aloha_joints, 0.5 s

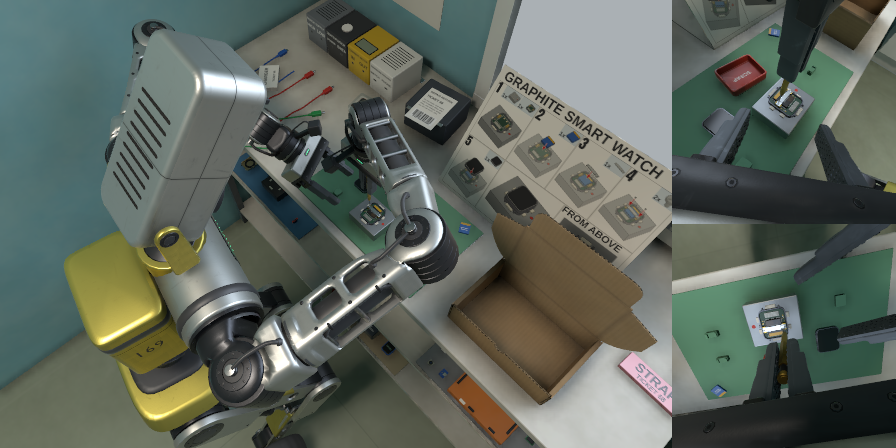R joints 108 4 -105 83 -70 79 64, 426 47 129, 0 0 -100, -20 98 0, 8. L joints 94 67 -111 138 -132 31 -141, 385 96 104, 47 -63 -62, -80 -59 0, 70. Torso joints 303. Base. Camera 90 -458 1017, 22 45 -86, 85 -52 -5
[1.643, 1.166, -1.936, 2.414, -2.309, 0.536, -2.469, 0.63, 1.893, 0.069, -1.837, 1.456, -1.217, 1.375, 1.112, 0.08, 0.303, 0.000, 0.000, 0.000]

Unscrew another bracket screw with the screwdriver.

[1.644, 1.166, -1.936, 2.414, -2.307, 0.537, -2.470, 0.63, 1.985, 0.023, -1.956, 1.439, -1.093, 1.286, 2.137, 0.00, 0.303, 0.000, 0.000, 0.000]
